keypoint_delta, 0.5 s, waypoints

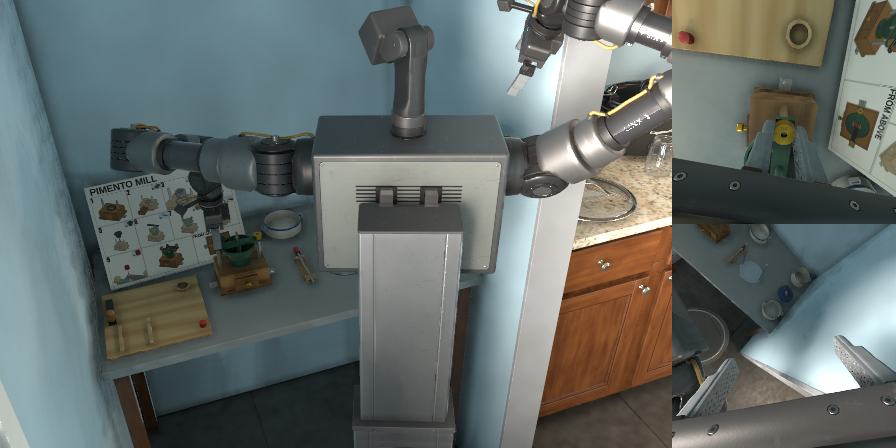R 355 487 1300, -17 83 53, 27 -48 84, 110. L -365 1054 1526, 0 100 0, -23 0 97, 22. Base. Camera 1201, -2 55 84, 100 3 0

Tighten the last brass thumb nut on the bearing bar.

R500500500 L500500500524501473475500528 B500500500
